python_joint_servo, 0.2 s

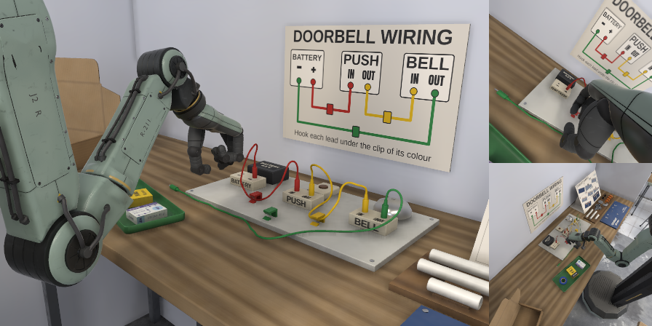R joints -17 0 135 -13 -97 16, 508 101 89, 4 2 -100, 100 -9 4, 11, tips 22 35 129, 24 78 131, 8 52 90, -14 49 80. Torso joints 641. Camera -110 -547 377, 71 65 -29, 67 -74 0
arm.servo_j([-0.292, 0.003, 2.354, -0.224, -1.700, 0.285])
arm.gripper.move(0.011)
arm.move_thumb(0.022, 0.035, 0.129)
arm.move_index(0.024, 0.078, 0.131)
arm.move_middle(0.008, 0.052, 0.090)
arm.move_ring(-0.014, 0.049, 0.080)
torso.move(0.641)

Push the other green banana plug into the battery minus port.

arm.servo_j([-0.342, -0.014, 2.313, -0.147, -1.616, 0.501])
arm.move_index(0.023, 0.078, 0.131)
arm.move_middle(0.007, 0.053, 0.090)
